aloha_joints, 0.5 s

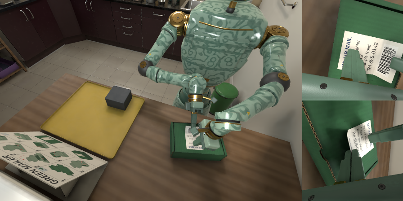R joints 67 24 -76 112 47 -96 5, 552 -27 101, 72 19 -67, 64 18 74, 0. L joints 92 1 -85 44 117 -92 -7, 631 -2 98, 3 -23 -97, -97 -25 3, 0. Torso joints 280. Base. Camera 940 -122 702, -61 -19 -77, -32 95 2
[1.605, 0.023, -1.488, 0.765, 2.050, -1.604, -0.122, 0.00, 1.167, 0.424, -1.324, 1.956, 0.821, -1.679, 0.093, 0.00, 0.280, 0.000, 0.000, 0.000]

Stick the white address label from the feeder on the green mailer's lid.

[1.612, 0.075, -1.545, 0.907, 2.050, -1.549, -0.047, 0.00, 1.165, 0.424, -1.326, 1.956, 0.821, -1.680, 0.093, 0.00, 0.280, 0.000, 0.000, 0.000]
